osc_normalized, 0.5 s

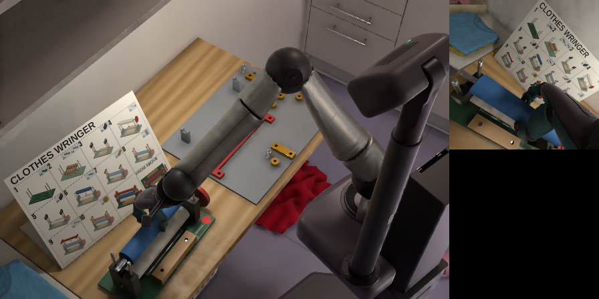R 382 432 142, -13 -5 -99, 94 32 -14, 39, tips 15 21 124, 24 75 125, 7 75 125, -10 43 56, -22 42 51. Base. Camera -411 837 1534, 49 -39 -78, -62 -78 0

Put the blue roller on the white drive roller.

[-0.007, -0.006, -0.173, 0.018, 0.004, 0.000, 0.51, 0.000, 0.000, 0.000, 0.000, 0.000, 0.000, 0.000, 0.000, 0.000, 0.000, 0.000, 0.000, 0.000, 0.000, 0.000, 0.000, 0.000, 0.000]
